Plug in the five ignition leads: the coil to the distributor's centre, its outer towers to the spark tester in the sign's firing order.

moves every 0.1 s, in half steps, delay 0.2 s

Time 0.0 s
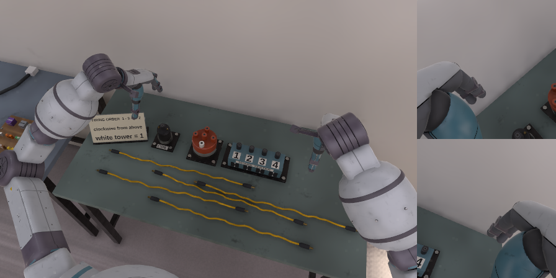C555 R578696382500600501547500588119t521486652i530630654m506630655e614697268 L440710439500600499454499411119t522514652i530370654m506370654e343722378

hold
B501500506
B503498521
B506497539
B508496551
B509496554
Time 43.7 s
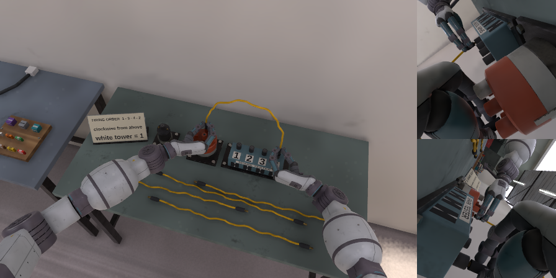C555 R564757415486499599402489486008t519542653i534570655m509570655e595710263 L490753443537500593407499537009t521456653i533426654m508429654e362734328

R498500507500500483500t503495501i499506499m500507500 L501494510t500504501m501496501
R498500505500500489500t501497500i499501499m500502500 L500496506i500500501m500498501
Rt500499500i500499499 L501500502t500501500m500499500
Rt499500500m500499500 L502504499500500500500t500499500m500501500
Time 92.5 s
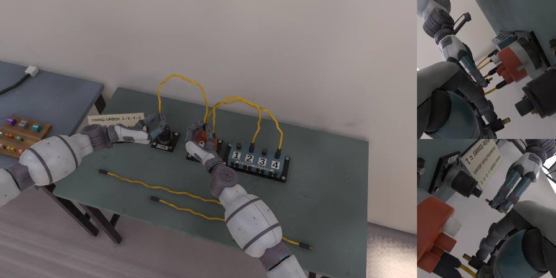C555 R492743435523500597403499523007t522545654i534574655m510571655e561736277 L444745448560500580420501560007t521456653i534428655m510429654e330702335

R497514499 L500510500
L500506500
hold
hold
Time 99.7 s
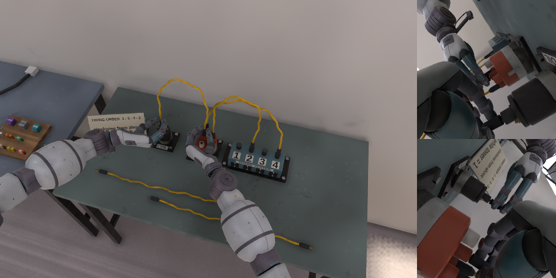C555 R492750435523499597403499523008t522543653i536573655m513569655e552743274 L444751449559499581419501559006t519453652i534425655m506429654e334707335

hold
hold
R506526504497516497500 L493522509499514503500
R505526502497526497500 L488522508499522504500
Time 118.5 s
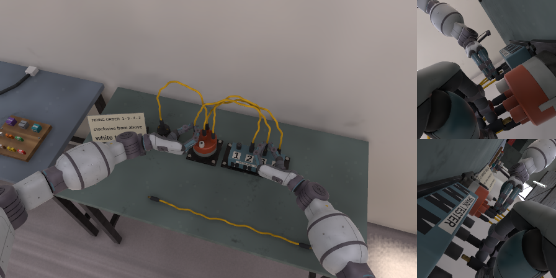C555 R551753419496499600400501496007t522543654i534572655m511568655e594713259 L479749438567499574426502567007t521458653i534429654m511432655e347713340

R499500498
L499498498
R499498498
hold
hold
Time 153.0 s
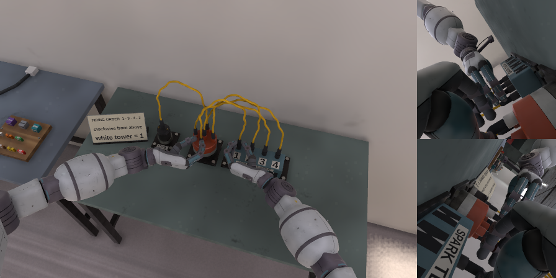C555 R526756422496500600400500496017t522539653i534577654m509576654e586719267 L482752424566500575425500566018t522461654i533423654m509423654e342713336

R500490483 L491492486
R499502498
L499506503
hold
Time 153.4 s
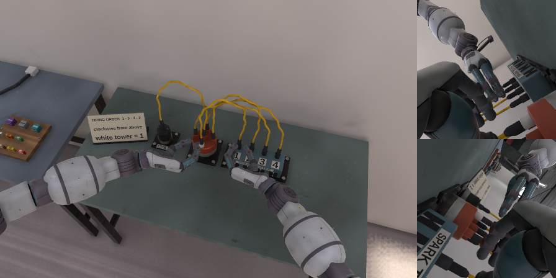C555 R526752416496500600400500496017t522539653i534577654m509576654e591717260 L478748419566500575425500566018t522461654i533423654m509423654e335711333

hold
hold
R499498498 L499500498
hold
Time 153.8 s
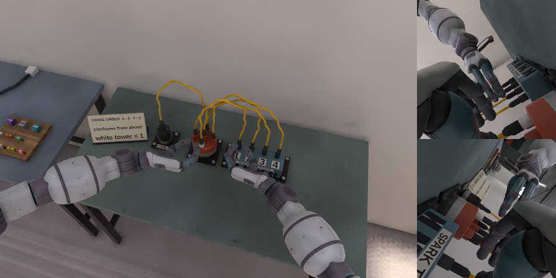C555 R526753416496500600400500496017t522539653i534577654m509576654e590717261 L478749419566500575425500566018t522461654i533423654m509423654e335711333

hold
L499502498
hold
R501500497t500499500i500502500m500502500 Li500499500
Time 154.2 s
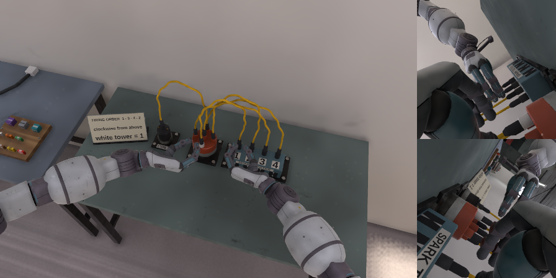C555 R526752416496500600400500496017t522539653i534577654m509576654e591717260 L478749419566500575425500566018t522461654i533423654m509423654e335711333

R503494484t500495500i500505500m500505500 L492496490t500504499i500496500m500496500
R506488468t500492500i500508500m500509500 L479488476t500507499i500492500m500493500
R508480450t500489500i500510500m500511500 L467478461t500511500i500490500m500490500
R508474440t500489500i500511500m500511500 L462474454t500512500i500489500m500489500
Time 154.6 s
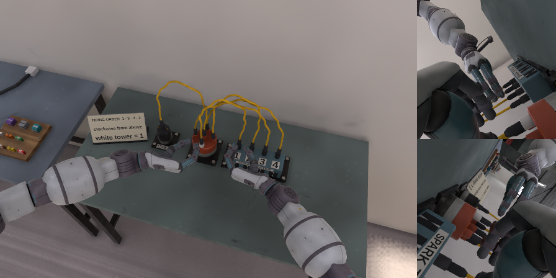C555 R527752414496500600400500496023t521537653i534580654m509579654e591717259 L476748418566500575425500566022t522463653i533421654m509421654e334711332

R511472435t500491500i500509500m500509500e534476446 L459474451t500510500i500491500m500490500
R511476435e533476444 L458474449
R511474437e528478441 L457472452
R511474437e523480441 L457472452
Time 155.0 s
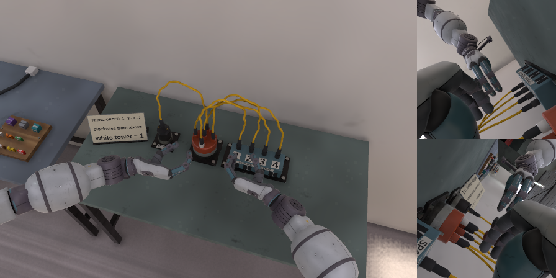C555 R528746401496500600400500496047t521525653i534592654m509592654e597713248 L468743408566500575425500566047t522475653i533409654m509408654e324707326

R510470439e522480443 L460472453
R507476442e519482446 L462480454
R507482453e514484455 L468480463
R508482463 L475482473
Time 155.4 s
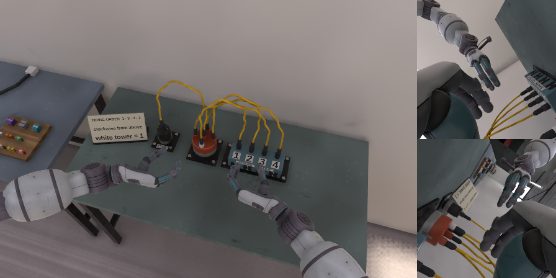C555 R531740386496501600400500496050t521523653i534593654m509594654e604707233 L458736396566501575425500566050t522477653i533407654m509406654e311700316

R505492477 L486492484
hold
L500500500
hold
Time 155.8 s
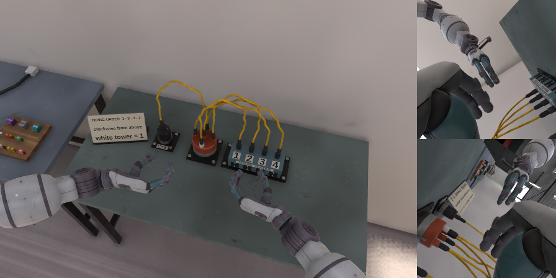C555 R532737380496500600400500496050t521523653i534593654m509594654e605705228 L454734392566500575425500566050t522477653i533407654m509406654e307697313

hold
hold
hold
L501500502
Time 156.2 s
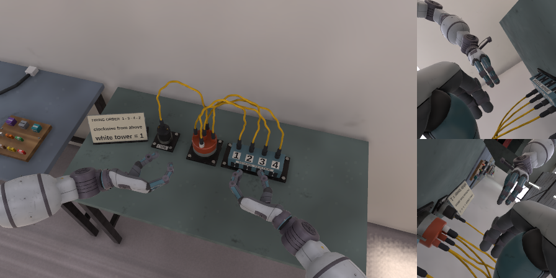C555 R532737381496500600400500496050t521523653i534593654m509594654e605705228 L454734392566500575425500566050t522477653i533407654m509406654e307697312

hold
hold
L500500500
hold
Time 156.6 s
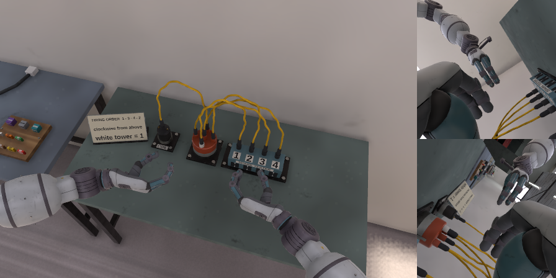C555 R532737381496500600400500496050t521523653i534593654m509594654e605705228 L454734392566500575425500566050t522477653i533407654m509406654e307697313

hold
hold
hold
hold
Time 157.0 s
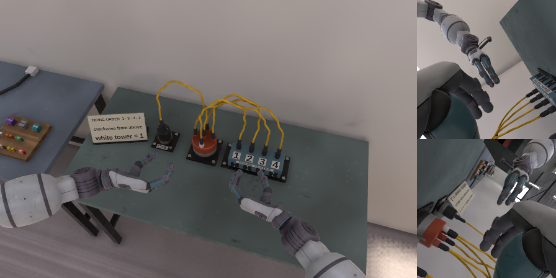C555 R532737381496500600400500496050t521523653i534593654m509594654e605705228 L454734392566500575425500566050t522477653i533407654m509406654e307697313

hold
hold
hold
hold
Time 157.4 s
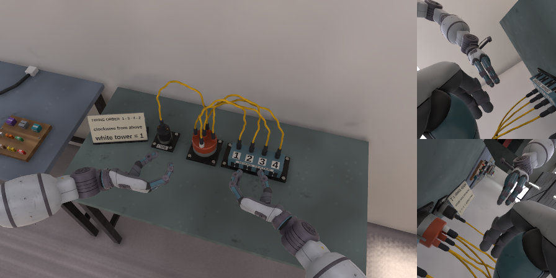C555 R532737381496500600400500496050t521523653i534593654m509594654e605705228 L454734392566500575425500566050t522477653i533407654m509406654e307697313

done
